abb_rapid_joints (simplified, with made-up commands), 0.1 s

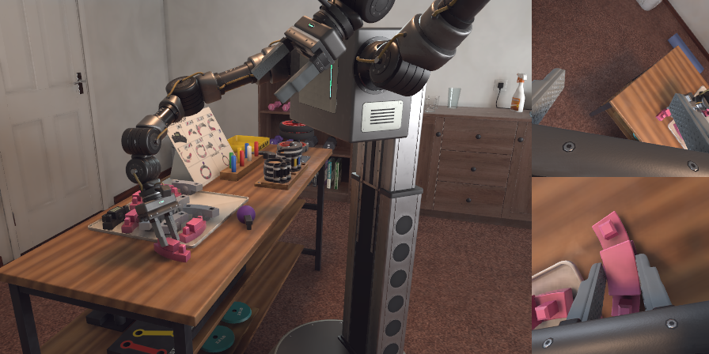R joints 74 10 -106 58 -59 19 -163, 544 -68 51, -22 34 -91, 83 55 1, 33. L joints 18 136 -7 144 -25 -1 -22, 420 376 522, 73 -16 -66, -3 -98 21, 110. Torso joints 781. Base. Camera 698 1062 597, -35 -88 -31, -93 37 0
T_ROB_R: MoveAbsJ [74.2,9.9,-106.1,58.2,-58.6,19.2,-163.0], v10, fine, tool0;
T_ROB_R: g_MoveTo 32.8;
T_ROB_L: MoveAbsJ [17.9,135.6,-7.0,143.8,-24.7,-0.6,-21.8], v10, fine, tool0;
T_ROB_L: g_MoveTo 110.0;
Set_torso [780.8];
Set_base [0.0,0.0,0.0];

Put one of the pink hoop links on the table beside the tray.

T_ROB_R: g_MoveTo 45.8;
Set_base [0.2,0.0,0.0];
